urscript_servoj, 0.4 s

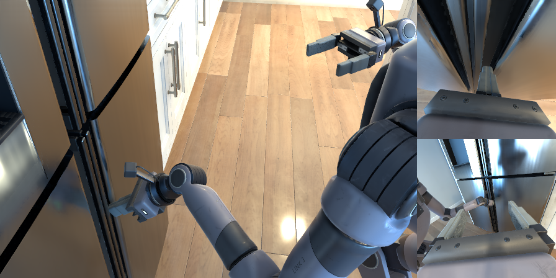R joints 17 21 -9 129 -92 68 -33, 374 -58 898, 20 97 -10, 98 -20 0, 94. L joints 5 15 -1 98 154 66 52, 500 437 619, 58 58 -58, 70 -71 -1, 0. Torso joints 200. Camera -78 607 1275, 63 -47 -62, -60 -80 0
servoj([0.2913, 0.3651, -0.1600, 2.2476, -1.6129, 1.1920, -0.5745]) # right
rq_move(0) # right
servoj([0.0856, 0.2616, -0.0188, 1.7154, 2.6817, 1.1507, 0.9078]) # left
rq_move(255) # left
set_torso([0.200])

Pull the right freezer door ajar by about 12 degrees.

servoj([0.0998, 0.2667, -0.0142, 1.6954, 2.6898, 1.1410, 0.9039]) # left
rq_move(254) # left
